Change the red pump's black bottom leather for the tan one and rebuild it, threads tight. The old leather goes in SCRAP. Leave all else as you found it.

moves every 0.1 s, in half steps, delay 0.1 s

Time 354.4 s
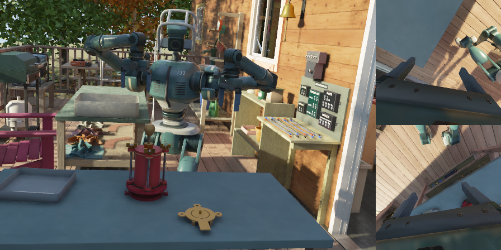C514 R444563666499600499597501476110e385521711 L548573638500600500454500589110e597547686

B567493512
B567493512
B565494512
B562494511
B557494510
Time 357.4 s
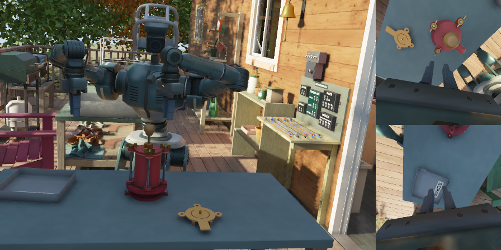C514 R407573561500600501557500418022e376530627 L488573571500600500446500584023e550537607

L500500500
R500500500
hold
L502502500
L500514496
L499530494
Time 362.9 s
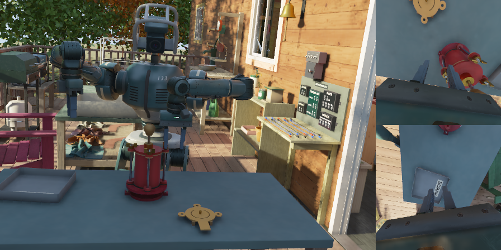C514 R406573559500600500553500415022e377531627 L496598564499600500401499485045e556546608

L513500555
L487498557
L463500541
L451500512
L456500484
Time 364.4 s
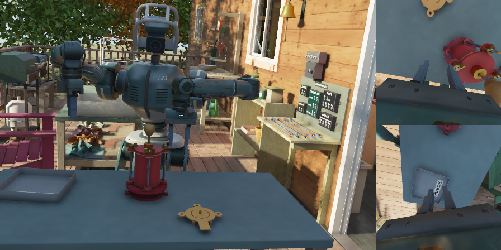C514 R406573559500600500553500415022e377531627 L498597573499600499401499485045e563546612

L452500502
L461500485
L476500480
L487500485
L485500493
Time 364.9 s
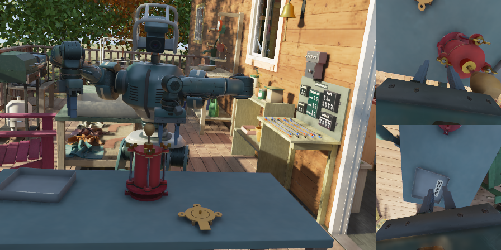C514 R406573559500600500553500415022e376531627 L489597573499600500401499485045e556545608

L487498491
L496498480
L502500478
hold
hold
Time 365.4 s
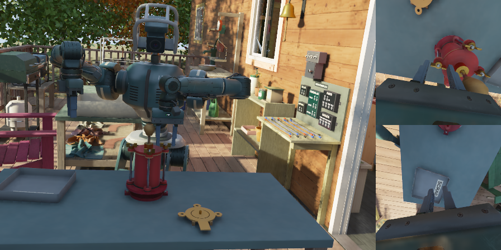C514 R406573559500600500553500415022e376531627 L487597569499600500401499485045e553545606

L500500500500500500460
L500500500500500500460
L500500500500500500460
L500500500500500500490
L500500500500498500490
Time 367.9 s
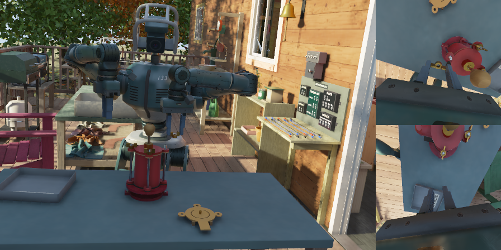C514 R438573562500600500553500415022e392528623 L496588575499600500404499473037e560542611

R589500512 L534506525500536500500
R567500508500500500500 L534504525500536500500
R543500504 L535504527500536500500
R518500502 L533504527500536500500
L532506525500536498500
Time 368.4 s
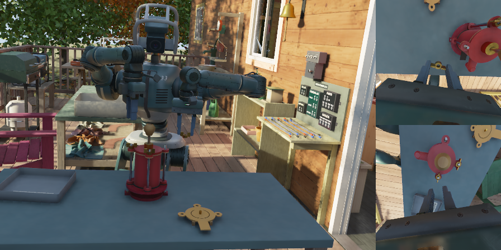C514 R457573565500600500554500416022e408529621 L505590583499600499400499508037e570544618

L534510525500536498500
L534516525500536500500
L534530525502534500500
L532548523502534500500
L526572520500528500500
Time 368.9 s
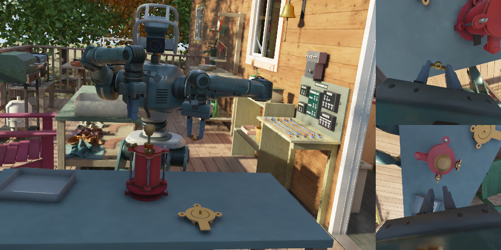C514 R457573565500600500554500416022e408529621 L515595590500600500409500541037e578549626

L517592515500520500500
L509602507500510500500e509526509
L502604502
L500604500
R502500500 L500600498
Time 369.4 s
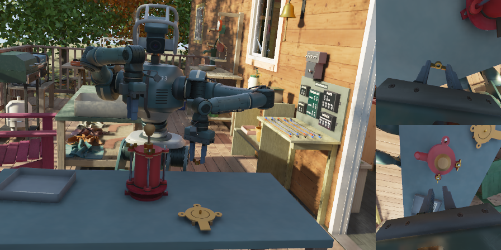C514 R456573565500600500554500416022e409530621 L518622592500600500415500552037e582557630

L500590498
L500574500
L500550500
L500528500
L500512500
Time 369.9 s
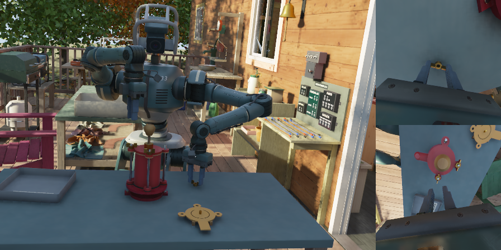C514 R457573565500600500554500416022e409530621 L518642592500600500414500552037e581565627

hold
hold
hold
R500514500 L500504500500500500510
R500532502 L500504500500500500508
R500558500498502500500
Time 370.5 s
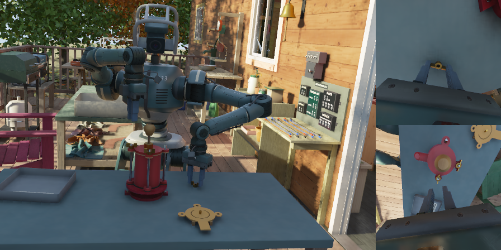C514 R457575565500600500554500416022e408530621 L518643592500600499415500552043e580565627

R500576500 L500496500
R500580502 L500484500
R500572502e491522491 L500470500
R500554502 L502444500500502500500
R500532500500494500500 L504420498
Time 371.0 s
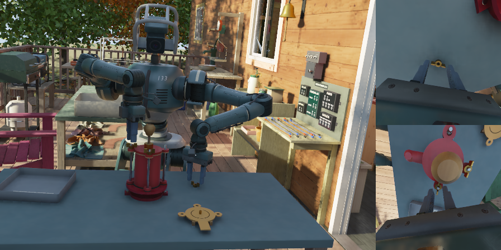C514 R457594565500600499553500415022e404537619 L518638592500600500415500552045e581564628

R500514500500458500500e498508498 L511410491500506500500e509468513
R500504500500420500500e498510496 L519410484500514500500e509466515
R500500500500402500500 L528412477500520500500
R500500498500400500500 L536416473500522500500
R500500498500398500500 L537416469500524498500
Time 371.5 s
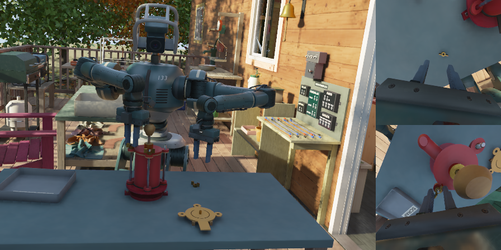C514 R457597565499600500592500460023e403540618 L523614588499600499421500562045e584557632

R500500498500404500500 L537416469502524498500
R500500500500440500500 L538416471502524500500
L538418471500524500500
L536422471500524498500
L530430473500522498500
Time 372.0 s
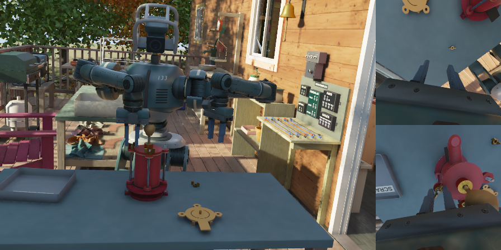C514 R457597565499600500599501514022e403542617 L534590580499600499438500578045e585552634

L523448482500516500500
L515468489500508500500
L508486495
L502496498
hold
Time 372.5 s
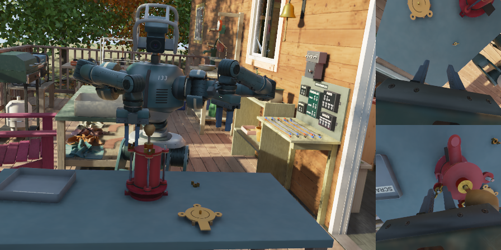C514 R457597565499600500599501514022e403542617 L538580577500600500446500584045e583549632

hold
R500500500500500500523 L500502500500502500500
hold
hold
hold
hold
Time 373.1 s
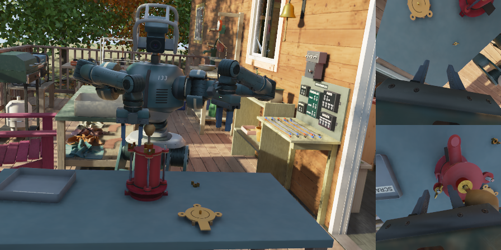C514 R457597565499600500599501514045e403542617 L538580576500600500447500585045e583549632

R494500503
R487500509
R484498520
R482498528
R468500523
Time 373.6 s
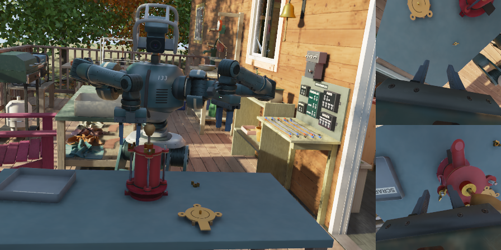C514 R454597568499600499599501514045e399541617 L538580576500600500447500585045e583549632

R455500508
R456500482500500500500
R468500457
R491500445
R517500444
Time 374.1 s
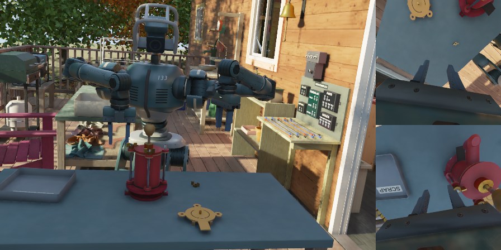C514 R445597564500600500599501514045e392541618 L538580577500600499447500585045e583549632

R537500463
R549500492
R544500522
R530500546e482480506
R505500556 Le500494502
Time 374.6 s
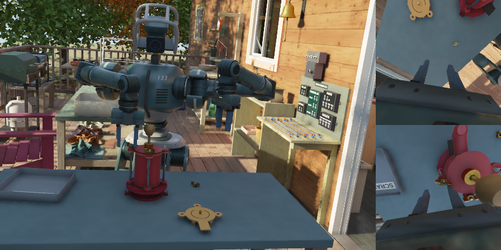C514 R454597561499600499599501514045e404544617 L538580576500600500447500585045e583549632

R481498556
R461498534
R452500504
R460500473
R474500450
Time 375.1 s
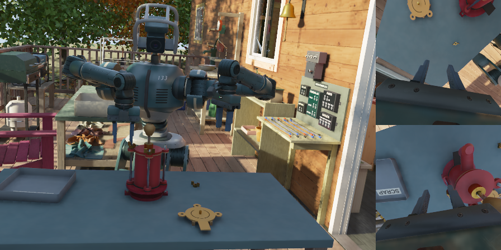C514 R447597569500600499599501514045e391539619 L538580577500600500447500585045e583548632

R501500442
R526500448
R542500474
R548500502
R539500531
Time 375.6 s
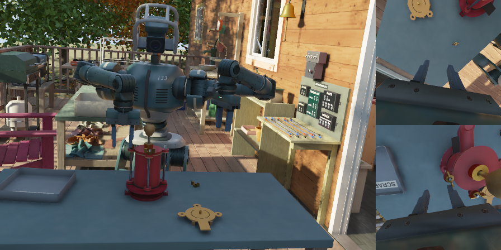C514 R451597558499600500599501514045e403543617 L538580576500600500447500585045e583548632

R523500552
R495498557
R472498551
R456498522
R451500492
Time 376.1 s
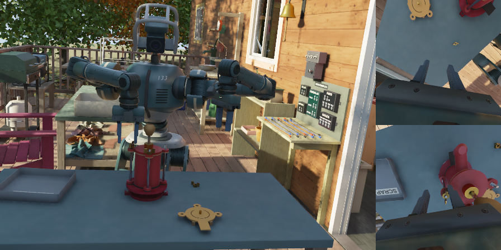C514 R451597570499600499599501514045e395540618 L538580577500600500447500585045e583548632

R465500463
R483500445
R511502445
R532502455
R545500484
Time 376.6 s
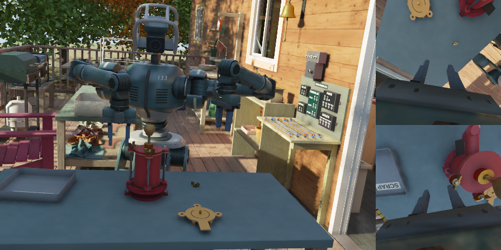C514 R447597559499600500599501514045e397543617 L538580576500600500447500585045e583548632

R545498510
R532500519
R518500519
R511500509
R517498507
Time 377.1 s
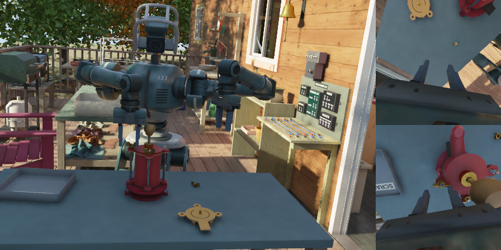C514 R455597561499600499599501514045e404543617 L538580576500600500447500585045e583548632

R511498515e498490502
R500500522e480486504
R495500516
hold
hold
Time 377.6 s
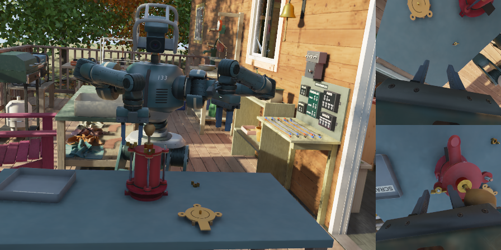C514 R457596565499600499599501514045e403541617 L538580577500600499447500585045e583548632

R500500500500500500460
R500500500500500500460
R500500500500500500460
R500500498500500500490
R500500498500498500490
